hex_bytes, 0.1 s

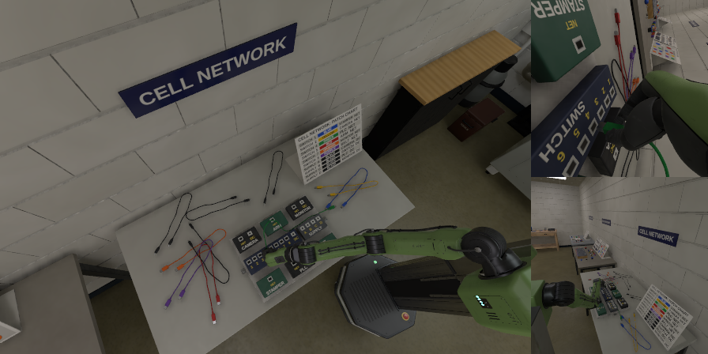R 30 1181 177, -40 74 54, -81 -2 -59, 2, tips 19 34 125, 16 58 126, 7 45 62, -10 43 55. Base. Camera 2116, 2 91 42, 100 -2 0

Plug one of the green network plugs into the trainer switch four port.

81480880C8237D9772FFF800800800800800800800800800800800800800800800
